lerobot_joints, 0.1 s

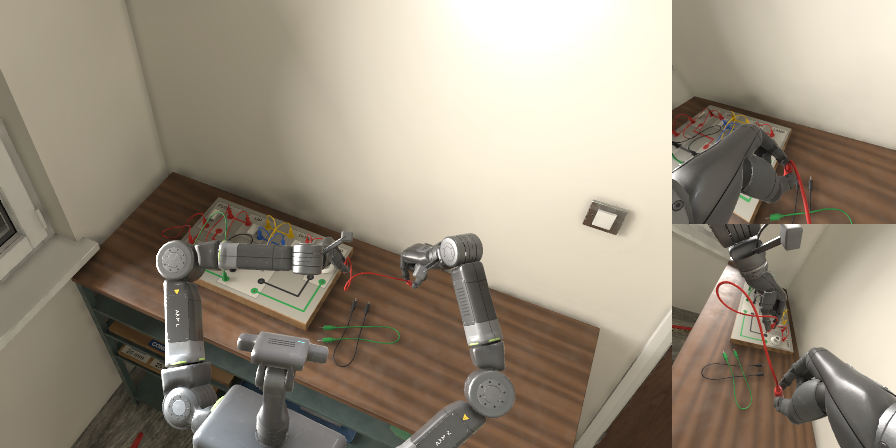R joints 128 31 -80 66 120 -88 -17, 548 -112 1136, -6 1 -100, 43 90 -2, 1, tips 13 35 125, 17 58 126, 6 44 65, -10 42 58, -22 41 52. L joints 138 32 -97 103 82 -84 124, 553 74 1088, 29 -44 -85, -76 -65 8, 2, tips 15 -33 124, 16 -56 125, 6 -45 63, -10 -43 56, -22 -42 51. Torso joints 167. Base. Camera -386 -350 2364, 61 29 -74, 45 -89 2
{"right_j1.pos": 128.3, "right_j2.pos": 30.5, "right_j3.pos": -80.1, "right_j4.pos": 66.3, "right_j5.pos": 120.0, "right_j6.pos": -87.8, "right_j7.pos": -17.4, "right_grip.pos": 1, "right_thumb_x.pos": 12.7, "right_thumb_y.pos": 35.2, "right_thumb_z.pos": 124.5, "right_index_x.pos": 16.7, "right_index_y.pos": 57.8, "right_index_z.pos": 125.9, "right_middle_x.pos": 6.2, "right_middle_y.pos": 44.0, "right_middle_z.pos": 65.0, "right_ring_x.pos": -9.7, "right_ring_y.pos": 42.5, "right_ring_z.pos": 57.7, "right_little_x.pos": -21.8, "right_little_y.pos": 41.1, "right_little_z.pos": 52.2, "left_j1.pos": 138.4, "left_j2.pos": 32.0, "left_j3.pos": -96.6, "left_j4.pos": 103.0, "left_j5.pos": 82.0, "left_j6.pos": -83.7, "left_j7.pos": 123.5, "left_grip.pos": 2, "left_thumb_x.pos": 15.4, "left_thumb_y.pos": -33.3, "left_thumb_z.pos": 124.1, "left_index_x.pos": 16.4, "left_index_y.pos": -55.8, "left_index_z.pos": 125.3, "left_middle_x.pos": 6.1, "left_middle_y.pos": -44.9, "left_middle_z.pos": 62.6, "left_ring_x.pos": -10.0, "left_ring_y.pos": -43.2, "left_ring_z.pos": 55.9, "left_little_x.pos": -21.5, "left_little_y.pos": -41.9, "left_little_z.pos": 50.8, "t1.pos": 167.4, "forward.pos": 0.0, "left.pos": 0.0, "turn_left.pos": 0.0}

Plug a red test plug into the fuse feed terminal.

{"right_j1.pos": 128.3, "right_j2.pos": 30.1, "right_j3.pos": -80.2, "right_j4.pos": 66.1, "right_j5.pos": 119.9, "right_j6.pos": -87.8, "right_j7.pos": -17.4, "right_grip.pos": 0, "right_thumb_x.pos": 14.3, "right_thumb_y.pos": 44.2, "right_thumb_z.pos": 122.5, "right_index_x.pos": 17.7, "right_index_y.pos": 49.7, "right_index_z.pos": 123.3, "right_middle_x.pos": 6.2, "right_middle_y.pos": 43.9, "right_middle_z.pos": 65.0, "right_ring_x.pos": -9.7, "right_ring_y.pos": 42.5, "right_ring_z.pos": 57.8, "right_little_x.pos": -21.5, "right_little_y.pos": 41.1, "right_little_z.pos": 52.3, "left_j1.pos": 138.4, "left_j2.pos": 32.3, "left_j3.pos": -96.6, "left_j4.pos": 103.1, "left_j5.pos": 82.0, "left_j6.pos": -83.6, "left_j7.pos": 123.3, "left_grip.pos": 0, "left_thumb_x.pos": 17.2, "left_thumb_y.pos": -47.2, "left_thumb_z.pos": 120.0, "left_index_x.pos": 17.9, "left_index_y.pos": -42.8, "left_index_z.pos": 120.3, "left_middle_x.pos": 6.0, "left_middle_y.pos": -44.8, "left_middle_z.pos": 63.2, "left_ring_x.pos": -10.2, "left_ring_y.pos": -43.5, "left_ring_z.pos": 55.7, "left_little_x.pos": -21.2, "left_little_y.pos": -41.5, "left_little_z.pos": 51.5, "t1.pos": 167.4, "forward.pos": 0.9, "left.pos": 8.5, "turn_left.pos": 0.3}
